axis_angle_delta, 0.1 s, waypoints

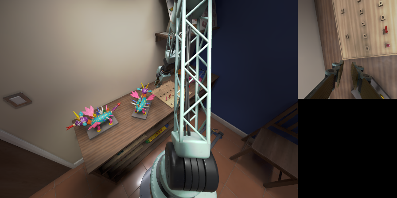R 687 -467 171, 41 -3 -91, -87 28 -40, 26. Camera 44 159 833, 56 -45 -70, -63 -78 0

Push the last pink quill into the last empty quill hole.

position: -4.7 -2.7 -2.0; rotation: 0.96 0.03 -0.26 9.6
